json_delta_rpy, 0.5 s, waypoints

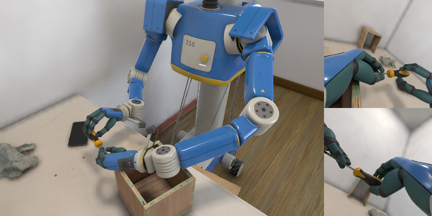R 640 -104 857, 93 -1 -37, 37 -13 92, 25, tips 15 27 124, 24 66 125, 6 68 125. L 670 1 859, -28 -88 -38, -95 31 -2, 2, tips 15 -39 124, 24 -56 126, 6 -56 125. Base. Camera 1004 483 1443, -64 -49 -59, -61 79 0

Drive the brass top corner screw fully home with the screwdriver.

{"right": {"position": {"x": 0.4, "y": 2.8, "z": 2.0}, "rotation": {"roll": 8.7, "pitch": 27.7, "yaw": 1.2}, "grip": 0.11, "thumb": {"thumb_x": 2.9, "thumb_y": 24.5, "thumb_z": -8.2}, "index": {"index_x": -1.3, "index_y": -10.3, "index_z": -2.8}, "middle": {"middle_x": -0.4, "middle_y": -12.1, "middle_z": -4.3}}, "left": {"position": {"x": -0.6, "y": -0.6, "z": -7.5}, "rotation": {"roll": -2.0, "pitch": 1.5, "yaw": 0.0}, "grip": 0.10, "thumb": {"thumb_x": 0.1, "thumb_y": 5.3, "thumb_z": 0.5}, "index": {"index_x": 0.4, "index_y": -3.4, "index_z": 0.4}, "middle": {"middle_x": 0.5, "middle_y": -3.3, "middle_z": 0.0}}, "base": {"forward": -0.1, "left": -0.2, "turn_left": 0.0}}
